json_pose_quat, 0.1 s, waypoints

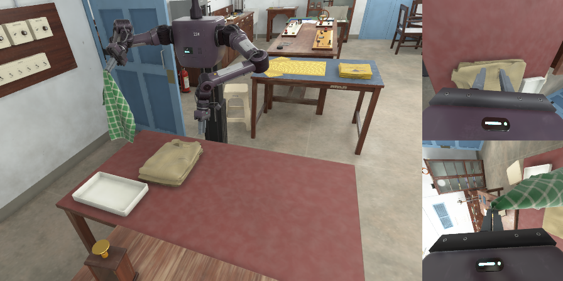R 602 -238 581, 88 0 -48, -48 -1 -88, 2. L 469 172 212, 31 0 -95, 95 0 31, 30. Base. Camera 1526 725 932, -75 -36 -55, -39 92 -7
{"right": {"position": [0.602, -0.238, 0.581], "rotation": [0.359, -0.610, 0.607, -0.361], "gripper": 0.002}, "left": {"position": [0.469, 0.172, 0.212], "rotation": [0.112, 0.697, 0.700, 0.111], "gripper": 0.030}, "base": [0.000, 0.000, 0.000]}

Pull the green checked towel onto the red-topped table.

{"right": {"position": [0.605, -0.237, 0.587], "rotation": [0.362, -0.608, 0.605, -0.364], "gripper": 0.000}, "left": {"position": [0.470, 0.172, 0.212]}}
